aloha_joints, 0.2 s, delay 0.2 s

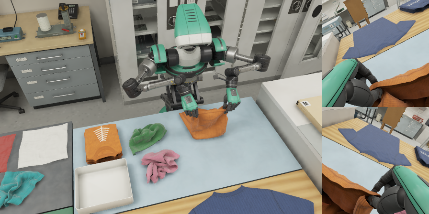R joints 94 44 -57 111 61 -84 62, 578 -85 998, 8 26 -96, 100 3 9, 0, tips 16 38 123, 17 53 124, 7 45 63, -10 42 56, -22 42 51. L joints 111 48 -77 112 66 -76 72, 579 86 997, 11 -24 -96, -99 -4 -10, 0, tips 16 -39 123, 16 -54 124, 7 -45 62, -10 -43 56, -22 -42 51. Torso joints 147. Base. Camera 1519 -459 2077, -69 13 -71, 19 98 -1
[1.939, 0.846, -1.343, 1.961, 1.150, -1.325, 1.257, 0.00, 0.016, -0.039, 0.123, 0.016, -0.054, 0.124, 0.007, -0.045, 0.062, -0.010, -0.043, 0.056, -0.022, -0.042, 0.051, 1.638, 0.770, -0.990, 1.943, 1.066, -1.458, 1.082, 0.00, 0.016, 0.038, 0.123, 0.017, 0.053, 0.124, 0.007, 0.045, 0.063, -0.010, 0.042, 0.056, -0.022, 0.042, 0.051, 0.147, 0.000, 0.000, 0.000]

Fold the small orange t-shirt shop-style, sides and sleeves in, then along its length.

[1.941, 0.847, -1.341, 1.963, 1.153, -1.328, 1.257, 0.00, 0.017, -0.053, 0.118, 0.019, -0.039, 0.118, 0.007, -0.045, 0.063, -0.010, -0.043, 0.056, -0.022, -0.042, 0.051, 1.638, 0.773, -0.988, 1.949, 1.067, -1.460, 1.085, 0.00, 0.020, 0.073, 0.105, 0.023, 0.022, 0.105, 0.007, 0.044, 0.063, -0.011, 0.043, 0.056, -0.021, 0.042, 0.051, 0.147, 0.016, 0.000, 0.000]
